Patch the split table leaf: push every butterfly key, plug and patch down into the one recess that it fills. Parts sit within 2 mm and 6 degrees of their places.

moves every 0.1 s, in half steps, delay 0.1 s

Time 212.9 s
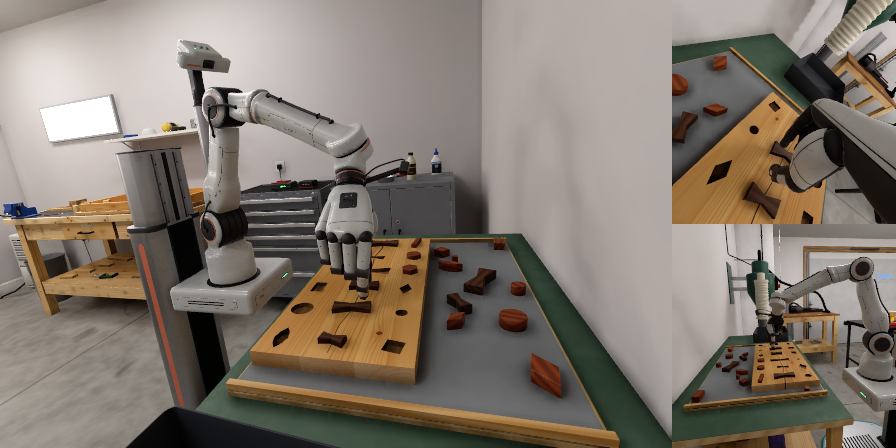C514 R509570404500600503484503401021t522536676i522596678m509562605r486557594l469555585e430472492

R592498463495488498500
R592498463493486499500
R592500463492486498500
R589504462494486497500
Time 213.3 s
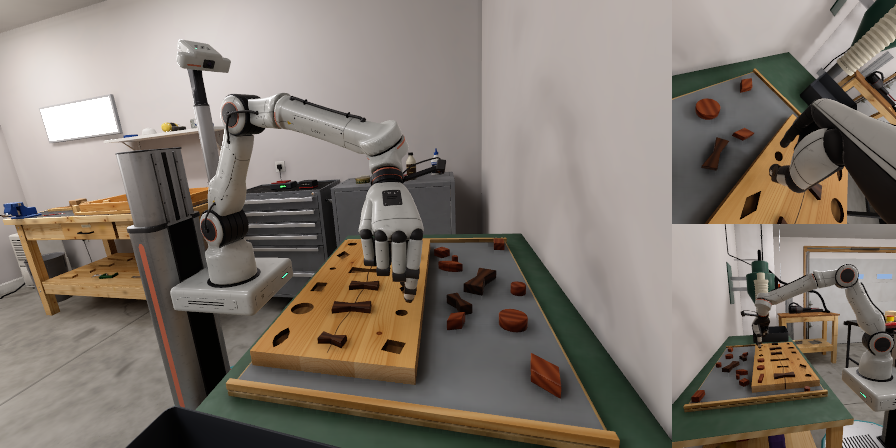C514 R529570396498600499493499400021t522536676i522596678m509562605r486557594l469555585e444479485

R572514469494488497500
R552524478494492497500
R527524487
R509518495
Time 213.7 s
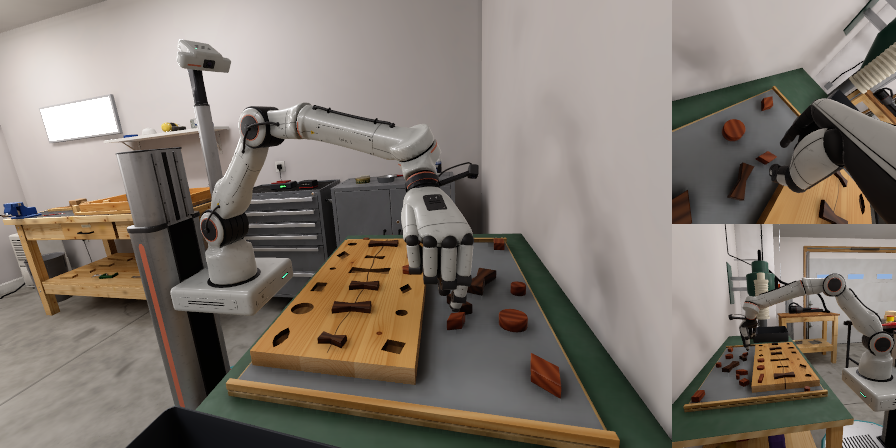C514 R546573389498600496501496400021t522536676i522596678m509562605r486557594l469555585e455488479

R500506500
R498500501
hold
hold
